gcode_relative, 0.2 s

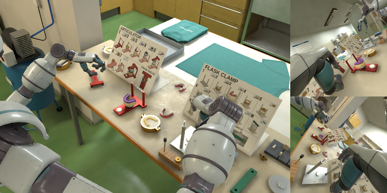R 734 -390 241, 30 10 -95, 39 89 22, 94, tips 21 1 153, 30 115 155, 6 115 155. L 685 278 156, 37 -38 -84, -60 60 -53, 11, tips 24 -36 133, 26 -81 136, 9 -54 93. Base. Camera -7 -819 1051, 53 55 -64, 72 -69 0

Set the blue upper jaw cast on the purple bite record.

T1 G91 G1 X22.1 Y-31.5 Z-24.1 A-3.3 B-0.5 C3.2 S94.1
T2 G91 G1 X-0.5 Y2.5 Z0.6 A-0.1 B-0.2 C0.4 S11.2
